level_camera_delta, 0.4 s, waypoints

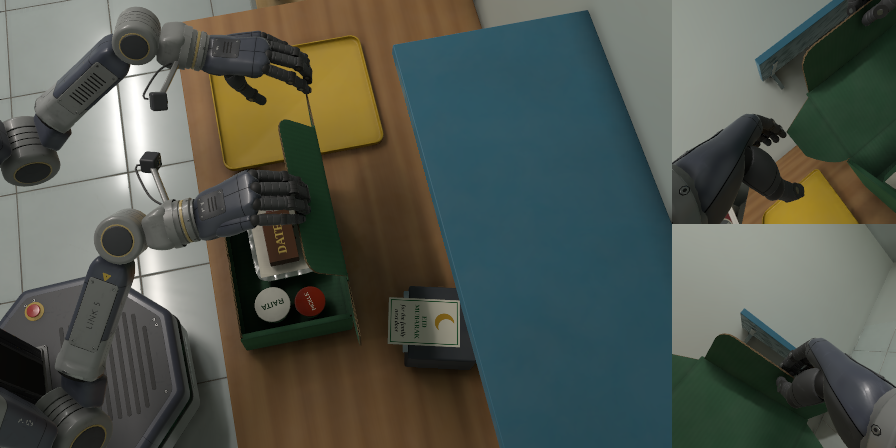R -62 958 408, 85 51 16, 50 -86 11, 0, tips 16 46 120, 21 59 125, 4 60 125, -13 60 122, -28 63 109. L -94 1051 628, 56 83 -6, -83 56 4, 76, tips 15 -1 124, 21 -92 126, 4 -92 125, -12 -93 121, -28 -94 107. Base. Camera 1258, -1 93 36, 100 1 0

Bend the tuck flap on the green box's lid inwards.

R496547500508500468500t500506499i499492498m500495499r500497499l500498500 L586482510500509480500t500500500i500500500m500500500r500500500l500500500 B500500500
